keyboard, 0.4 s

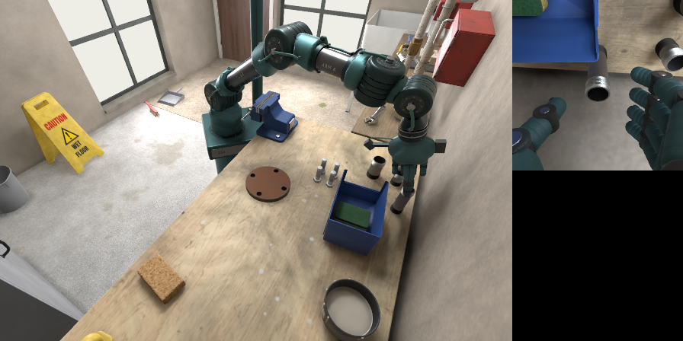R 411 517 468, 28 95 -13, 42 0 91, 66, tips 0 -44 144, 35 40 147, 12 41 147, -12 40 146, -35 41 146. Camera 650, -1 71 70, 100 1 0

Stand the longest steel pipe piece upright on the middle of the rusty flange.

> d12 f36 s5 x8 thumb 0 4 0 index 0 -3 0 middle 0 -1 0 ring 0 -2 0 little 0 -2 0
